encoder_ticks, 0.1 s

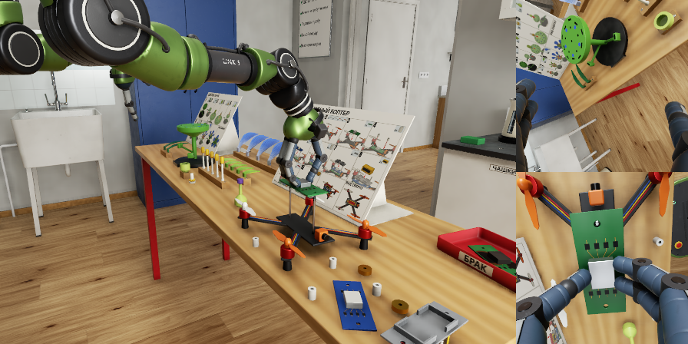R joints -9 9 77 -19 -51 -150, 580 -169 925, -1 -1 -100, -97 23 0, 22, tips 0 -19 145, 12 19 147, -12 20 146. L joints 34 0 109 0 -103 0, 482 494 1065, 59 41 -70, -58 -39 -72, 126, tips 0 75 145, 12 -74 147, -12 -74 147. Torso joints 830. Base. Camera 52 -688 1148, 59 76 -27, 79 -62 -1
1944,2151,2929,1832,1473,338,22,0,-19,145,12,19,147,-12,20,146,2438,2046,3290,2046,875,2050,126,0,75,145,12,-74,147,-12,-74,147,830,0,0,2048

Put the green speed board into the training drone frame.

1944,2153,2918,1830,1483,341,7,0,-12,143,12,13,145,-12,14,144,2438,2046,3290,2046,876,2050,126,0,75,145,12,-74,147,-12,-74,147,830,0,0,2048
